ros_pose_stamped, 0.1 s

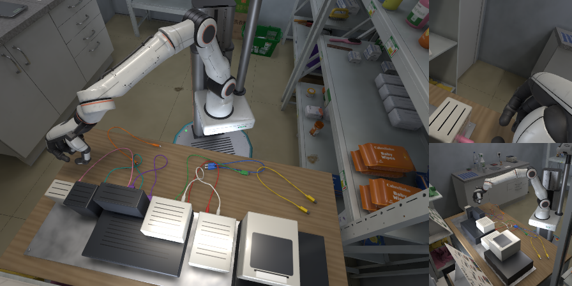R 394 -636 119, 29 -13 -95, -41 -91 0, 9, tips 24 45 155, 25 89 157, 9 62 105, -14 57 94, -31 55 85. Base. Camera 866 -269 810, -54 18 -82, 23 97 5
pose: {position: {x: 0.3944, y: -0.6359, z: 0.1188}, orientation: {x: 0.965, y: -0.207, z: 0.160, w: 0.033}}
gripper: {position: 0.0089}
thumb: {thumb_x: 0.0245, thumb_y: 0.0451, thumb_z: 0.1547}
index: {index_x: 0.0249, index_y: 0.0887, index_z: 0.1567}
middle: {middle_x: 0.0093, middle_y: 0.0620, middle_z: 0.1050}
ring: {ring_x: -0.0140, ring_y: 0.0574, ring_z: 0.0939}
little: {little_x: -0.0306, little_y: 0.0553, little_z: 0.0846}
base: {forward: 0.0000, left: 0.0000, turn_left: 0.000}

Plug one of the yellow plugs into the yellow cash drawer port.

pose: {position: {x: 0.3954, y: -0.6356, z: 0.1188}, orientation: {x: 0.965, y: -0.207, z: 0.158, w: 0.032}}
gripper: {position: 0.0093}
thumb: {thumb_x: 0.0246, thumb_y: 0.0452, thumb_z: 0.1547}
index: {index_x: 0.0249, index_y: 0.0888, index_z: 0.1566}
middle: {middle_x: 0.0092, middle_y: 0.0621, middle_z: 0.1053}
ring: {ring_x: -0.0141, ring_y: 0.0575, ring_z: 0.0936}
little: {little_x: -0.0304, little_y: 0.0553, little_z: 0.0844}
